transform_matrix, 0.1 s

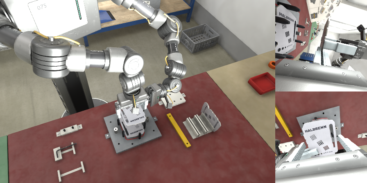R 538 50 163, -1 1 -100, -29 -96 0, 110. L 517 87 154, -11 -99 0, 1 0 100, 4. Camera 914 -244 911, -47 40 -79, 63 78 2
right matrix: 0.958 -0.285 -0.010 0.538 -0.285 -0.958 0.008 0.050 -0.012 -0.004 -1.000 0.163; gripper: 0.110
left matrix: 0.994 0.006 -0.109 0.517 -0.109 -0.004 -0.994 0.087 -0.006 1.000 -0.003 0.154; gripper: 0.004

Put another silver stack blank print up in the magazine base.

right matrix: 0.961 -0.277 -0.010 0.537 -0.277 -0.961 0.007 0.049 -0.012 -0.004 -1.000 0.164; gripper: 0.086
left matrix: 0.994 0.004 -0.109 0.517 -0.109 0.002 -0.994 0.087 -0.004 1.000 0.002 0.155; gripper: 0.000
